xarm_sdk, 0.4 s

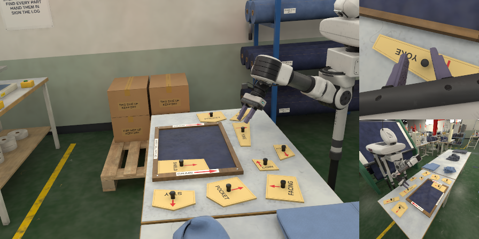R 579 -163 74, 57 30 -76, 47 -88 0, 40. Base. Camera 899 1260 647, -1 -93 -36, -100 4 -7
arm.set_servo_cartesian([578.9, -163.0, 74.3, 179.8, -40.3, 27.9])
arm.set_gripper_position(307)
base.move(0.0, 0.0, 0.0)

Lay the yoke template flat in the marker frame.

arm.set_servo_cartesian([565.5, -176.2, 62.4, 179.9, -39.8, 24.9])
base.move(0.1, 0.0, 0.0)
